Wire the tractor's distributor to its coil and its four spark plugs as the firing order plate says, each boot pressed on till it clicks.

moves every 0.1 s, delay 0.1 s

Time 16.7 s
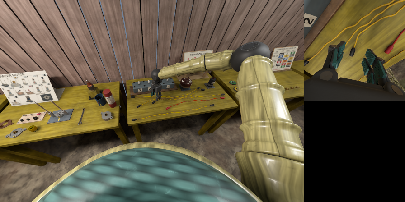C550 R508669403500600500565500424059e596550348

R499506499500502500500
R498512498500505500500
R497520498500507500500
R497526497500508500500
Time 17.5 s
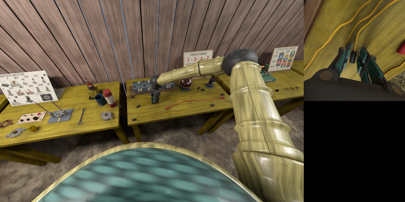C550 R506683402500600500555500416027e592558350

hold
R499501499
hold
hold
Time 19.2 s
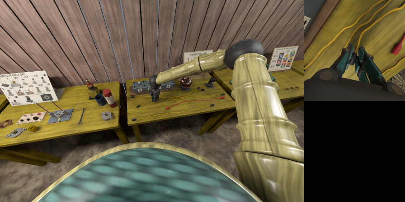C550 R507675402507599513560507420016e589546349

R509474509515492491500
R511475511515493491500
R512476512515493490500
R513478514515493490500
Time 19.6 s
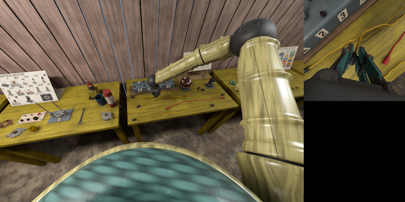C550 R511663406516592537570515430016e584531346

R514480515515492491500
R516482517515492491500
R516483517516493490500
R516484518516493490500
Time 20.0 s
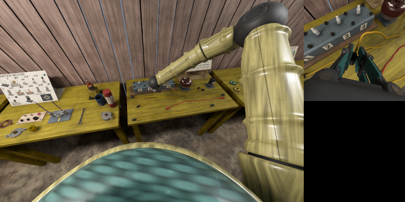C550 R517655413523578558580519444016e580523344

R516486519515492491500
R516488520515492491500
R517489521516493491500
R516491522516493491500
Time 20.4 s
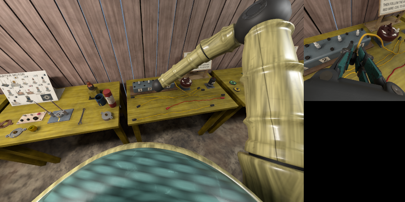C550 R525648422524559577589519458016e579521343

R515493523515493490500e497507504
R515494523515492490500e495510505
R514495524516492491500e507520507
R513497524516493491500e517529508
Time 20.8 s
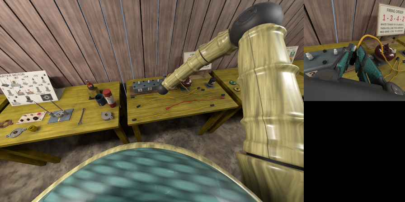C550 R532645432521536591595514473016e578524345

R513500525515493491500
R510503526515492491500
R506503527514493492500
R504505527510495494500
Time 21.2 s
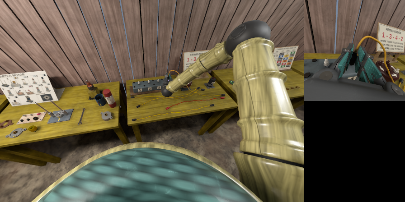C550 R536645443513512598599505486016e581536348

R504506526506497496500e491519507
R503505520
R501503512
R500501506
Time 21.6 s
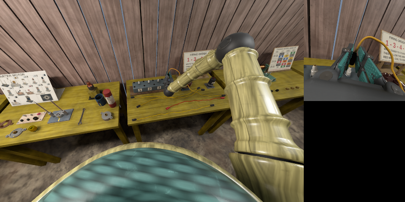C550 R538647454508500600600500492016e578544351

hold
hold
hold
hold
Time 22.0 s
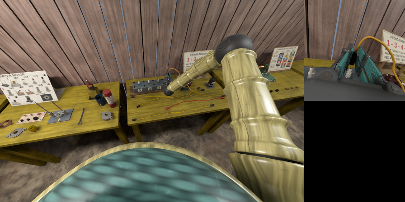C550 R538647456508501600600500492016e578545351

R501503500499500500500
R502507501498500500500
R502510501497500500500
R501512501497500500500
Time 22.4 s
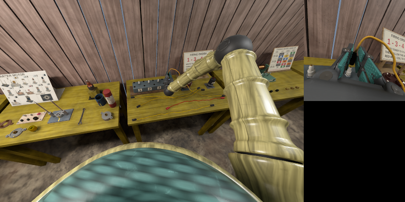C550 R539650456508503600600500492016e579546352

R500512500
R500512500
R500513500e496508502
R500516500
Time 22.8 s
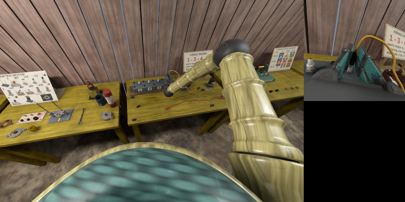C550 R539654456509505600600500491016e579549353

R499515501
R500513501
R500514501
hold
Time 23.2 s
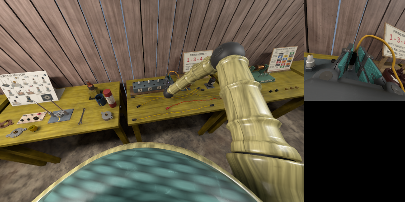C550 R539656457509502600600500491016e578552354

hold
R501506502
R501499503
R501498503
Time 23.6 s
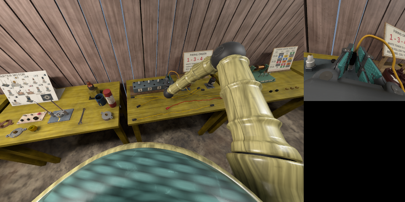C550 R539656456509503600600500491016e578552353

R501498503
hold
R501498502500500500500
R501498502500500500510
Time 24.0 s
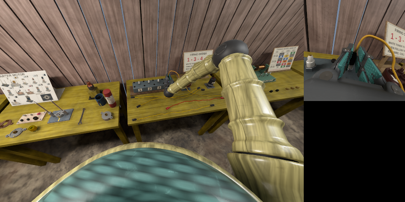C550 R539656456508505600600500492016e579550353

R501498502500500500509
hold
hold
hold
R499499495
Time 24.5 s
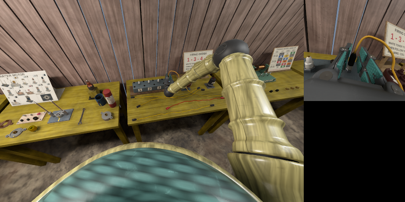C550 R540655457508506600600500492026e579550352

R499499488
R500498477497499499500e503484496
R503497468494497498500e506475493
R510496464491495496500e513467489
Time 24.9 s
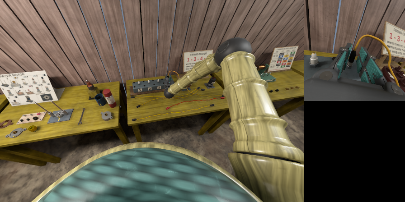C550 R539655451508508599600500492026e580547351

R518497463487494494500e518462485
R527498468485493493500e521459481
R535499473484493493500e524459478
R540499478484493492500e523461477
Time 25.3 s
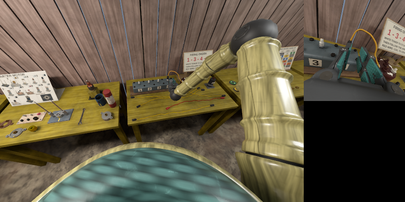C550 R547654436500524597600491502026e587531345

R543499482484492492500e522465477
R545500485484492492500e521470478
R546501488484493491500e519474479
R546501491484493491500e517478480
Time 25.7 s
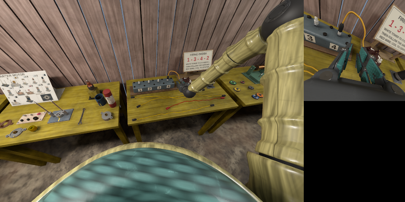C550 R565654427494547588597482517026e597517336

R545501492485492491500e516482482
R546501493486492491500e517486483
R546502494486492490500e518491485
R547503495486491490500e520495486
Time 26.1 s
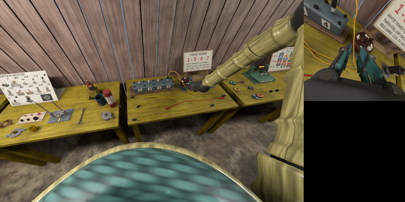C550 R585655423491566575591475533026e605509328

R546503496486491490500
R546503496487491490500
R546503497487490491540
R547504497487490491540
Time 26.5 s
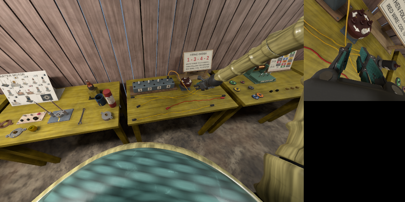C550 R606656421493581559581470551026e615508321

R547504498488490490540
R545505499488489491540e526517491
R544505499488488491523e528522491
R546505498489488492500e525523493
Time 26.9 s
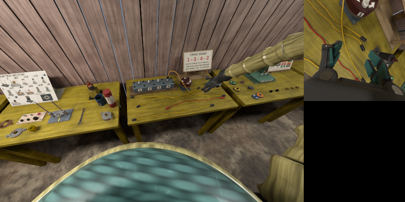C550 R626658420496591541567472569080e628515317

R547507498489487493500
R546508500489486493500
R544509500489486494500
R543510499489487496500e514533503
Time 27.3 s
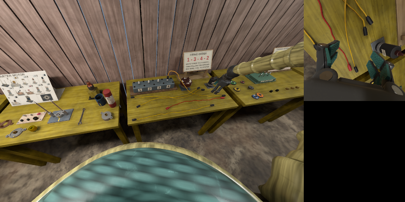C550 R647661420499597525548479585087e637526315

R544512498489487497500e512536504
R541515498490487498500e507538509
R535516498491488499500e503537511
R525513499493491499500e500529508
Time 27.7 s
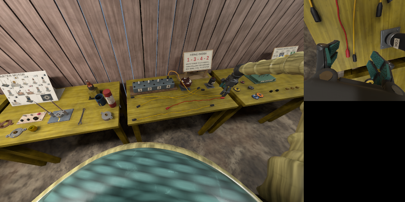C550 R666667419500600508528492596087e642542317

R515509499495494499500
R506504499
hold
hold
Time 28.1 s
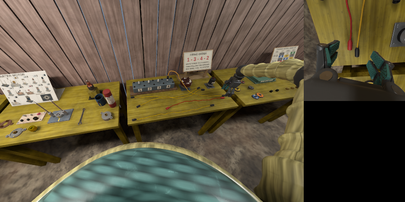C550 R674671419500600500518500598087e642552320

hold
hold
hold
R498499500
hold
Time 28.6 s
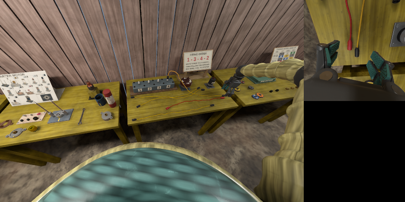C550 R674671419500600500519500598087e642552320

R499499500
hold
hold
R496503502500496500460
R492508504500492500460
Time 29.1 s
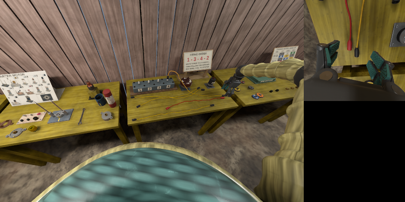C550 R673671419500600500519500598087e642552320

R489512506500489500460
R488514508500488500460
R488516507500487500480
R490517505500488500500
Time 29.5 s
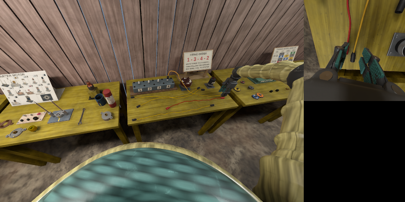C550 R670676422500600500504500600033e640556322

R494516503500492500500
R498516500
R505512499
R511507499
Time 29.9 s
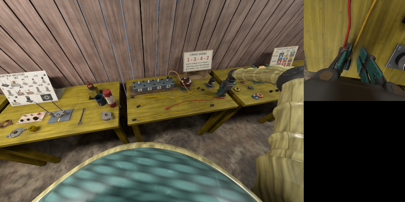C550 R667684423499600500491500600026e639562325

R513503499
R512502499
R508502499500500500475
hold
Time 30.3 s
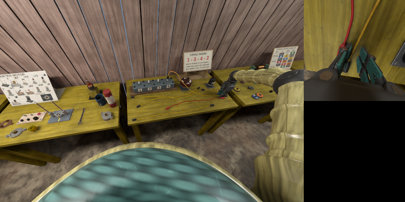C550 R672685423499600499491500600026e639566325

hold
hold
hold
hold
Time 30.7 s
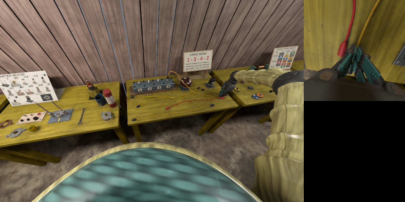C550 R673686423499600499491501600004e639566325

R499500500500499500525
hold
R499501500500500500500
hold
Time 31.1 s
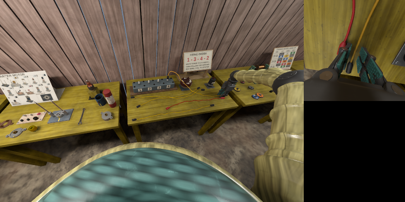C550 R673685423500600499491501600030e639566325

hold
hold
hold
R501501499
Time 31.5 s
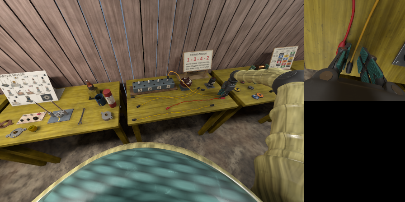C550 R673685423500600499491501600029e639566325

R505500500
R511500500
R513500500
R512501500e502510499
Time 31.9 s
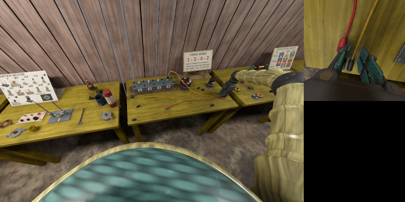C550 R676685423499600499491501600029e639568325

R506502500e503509498
hold
R500502500500500500471
hold
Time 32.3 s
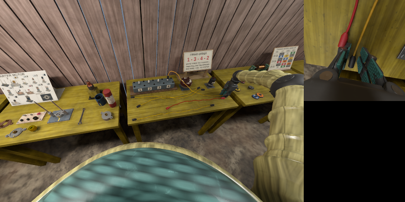C550 R678685423500600499491501600030e640570325

hold
hold
hold
hold
R499497500
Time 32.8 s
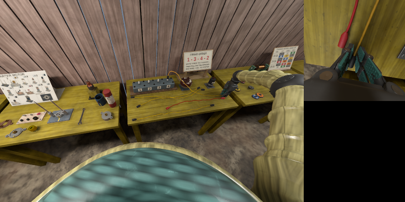C550 R678685423500600499491501600016e640570325

R498491500501501502500
R495479501502502506500
R491469501503503510500
R485464503504505514500
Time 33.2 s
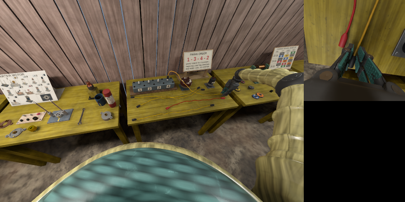C550 R677679423494600501493498600016e642567323

R479464505504506517500
R474467506504506517500
R469470507504506518500
R465473507504506518500
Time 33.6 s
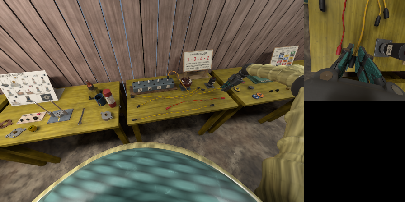C550 R667665426471595509504492600016e647561317

R463476509505506518500e512500488
R462478510505506518500e512503487
R461481510505506518500e511506490
R460483510505506518500e510507489
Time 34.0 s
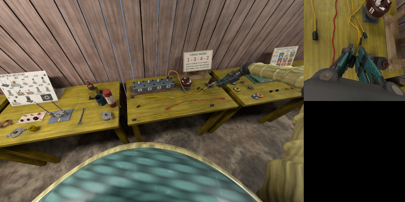C550 R652655430449584519515488598016e652561312

R459484511505506518500
R459486511505506518500
R459487512505506518500
R458489513505506518500
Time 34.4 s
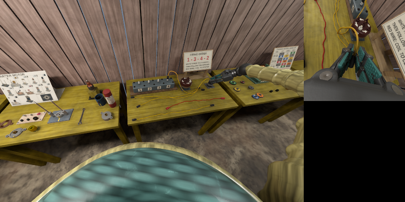C550 R634649435431567529528486595016e655563308

R458490513504506518500
R458492513504506518500
R459493513505507518500e504525497
R459494514505507518500e502528498
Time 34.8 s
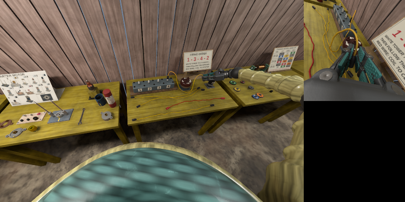C550 R617644441420545540539490591016e656569307

R460496515505506518500e498530501
R459497517505506518500e495532503
R459500518505507517500
R461502518505507516500
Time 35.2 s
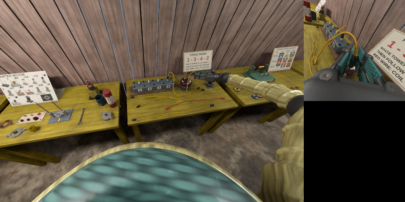C550 R599643448416520550550495587016e656582308

R464503519504506515500
R467506519503504512500
R472507517502503507500
R480505512
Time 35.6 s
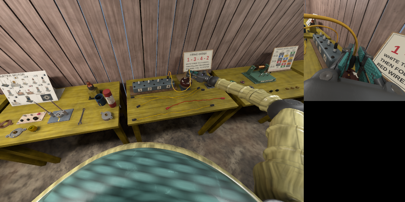C550 R585644456417502556556501583016e650595313

R488503507500501501500
R495501503
hold
hold
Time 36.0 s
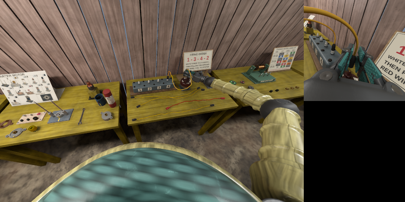C550 R581645459418500557557502582016e646598316

hold
hold
hold
hold
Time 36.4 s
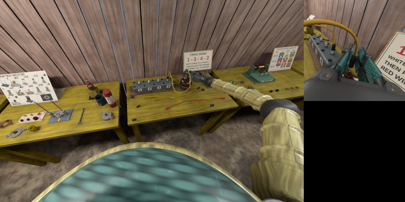C550 R581645459418500557557502582016e646598316

R499503501
R499507502499500498500
R499510502
R499511502498500498500
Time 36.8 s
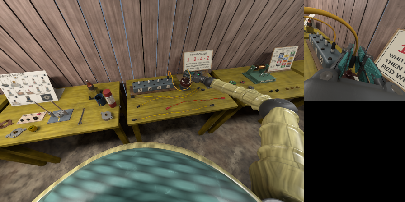C550 R580648459418502557557501582016e645599317

R499512501
R499511500
R499513500
R499516499
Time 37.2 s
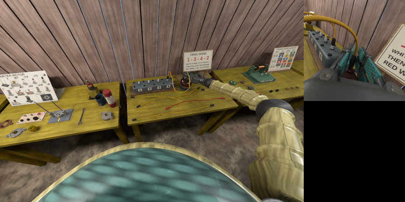C550 R581652460418503557557501582016e643600318

R498515499
R498513499
hold
hold
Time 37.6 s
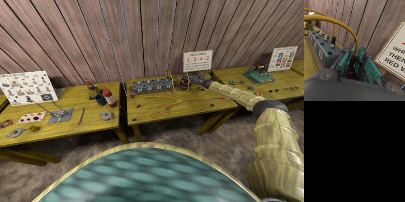C550 R581654461418501557557501582016e642603320

hold
R498506500e501500499
R499499501
R499498501
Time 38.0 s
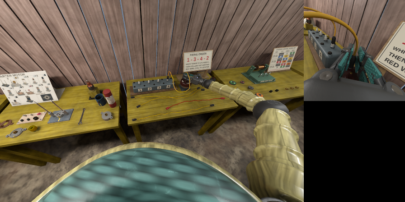C550 R581654460418502557557502582016e642603319

hold
hold
hold
R499498501501500500510
R499498501501500500509
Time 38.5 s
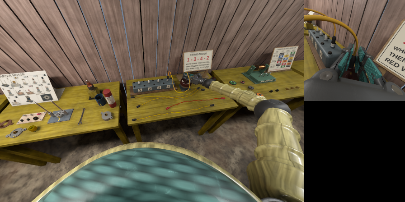C550 R581654460418504557557502582016e642602318

hold
hold
R500500499
R503499497
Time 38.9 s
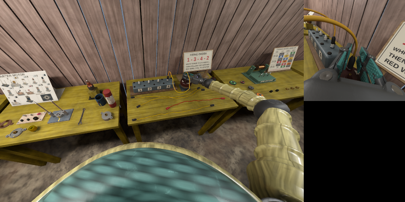C550 R581654460418503557557502582025e642602319

R507499494500500499500
R512497489500498497500
R517494485499497494500
R517491483499495490500
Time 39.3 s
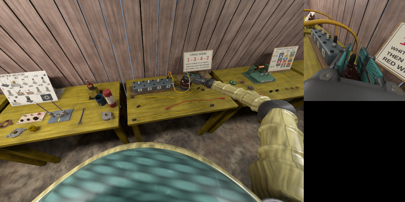C550 R585653457417506556556500583025e645600316

R512490482499492487500
R511489483499491484500
R511489484499490483500
R513489485499490483500
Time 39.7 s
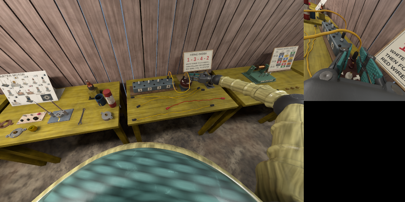C550 R591649449415524546546490589025e650587313

R513489485499490483500
R514489486499491482500
R516490487499491482500e499467501
R517491489498490483500e496473502
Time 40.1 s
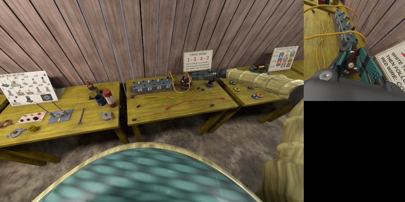C550 R597645443418545535529482594025e652572313

R518493491498490483500e493474505
R519497494499490482500
R520501497499491482534
R519506501499491483500
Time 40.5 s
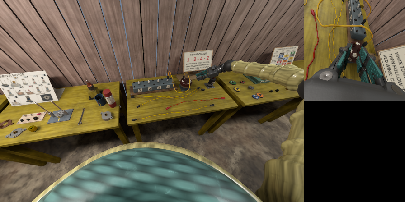C550 R606643439428565523510478597025e650560314

R517511504499490483500
R514517506498490482500
R511519508498491482500
R508519508499491482500
